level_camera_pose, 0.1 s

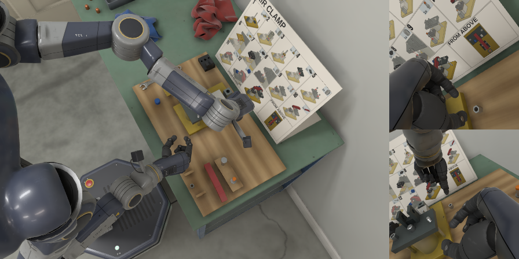R -62 910 331, 9 47 88, 100 0 -10, 10, tips 15 29 124, 15 64 125, 6 43 74, -10 40 66, -21 39 59. L 119 950 426, -13 98 15, -79 -1 -62, 12, tips 15 -28 125, 15 -66 126, 6 -44 74, -10 -40 66, -22 -39 60. Base. Camera 1049, -2 93 37, 100 2 0
R485728333509547588600500490010t500500500i500500500m500500500r500500500l500500500 L530738356487598515421499438012t500500500i500500500m500500500r500500500l500500500 B500500500

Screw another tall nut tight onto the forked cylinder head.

Rt500501500r500500499 L530742357487598516422499438013i500499500
